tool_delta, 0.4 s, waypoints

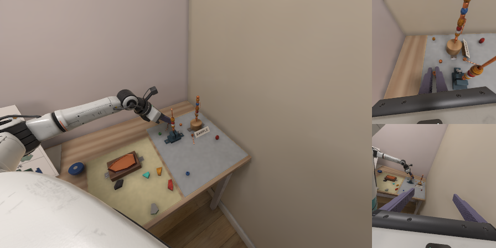R 393 32 -53, -27 34 90, 89 -26 37, 128. L -89 469 538, 48 76 43, 67 0 -74, 11. Base. Head 28 43. Camera 520, 0 68 74, 100 0 0

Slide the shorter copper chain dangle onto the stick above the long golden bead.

R500500500 L557534386513499483498
